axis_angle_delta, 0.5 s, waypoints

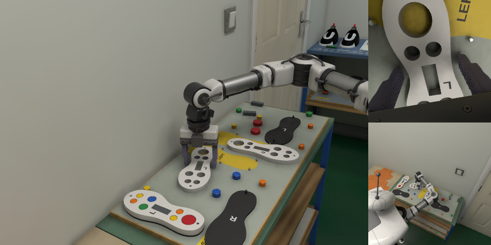R 667 337 37, 0 0 -100, -69 -72 0, 79. Base. Camera -97 833 623, 78 -45 -44, -53 -85 -5

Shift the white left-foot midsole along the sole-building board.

position: 0.0 0.0 0.0; rotation: 0.92 0.40 0.01 0.2; gripper: 5.6
base: 0.0 0.0 0.0
